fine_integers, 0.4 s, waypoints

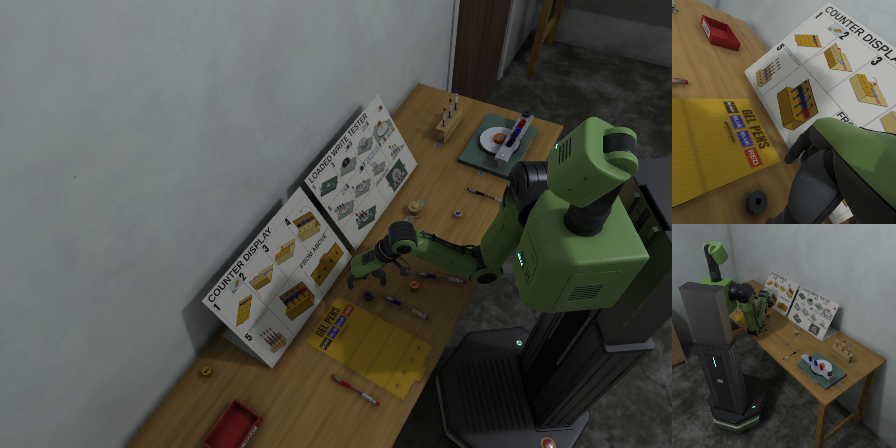R 478 -153 79, 0 0 -100, 100 1 0, 52, tips 16 1 124, 15 91 126, 6 43 74, -10 40 66. Base. Camera 455 527 1294, 7 -60 -80, -99 4 -11
47751,-15271,7927,-22139,-22290,-23,5159,1568,82,12449,1527,9142,12582,589,4341,7426,-986,4031,6611,0,0,0

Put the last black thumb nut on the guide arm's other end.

47730,-15117,7232,-22117,-22295,-61,3288,1567,1319,12445,1525,7835,12552,600,4368,7480,-985,4031,6621,0,0,0
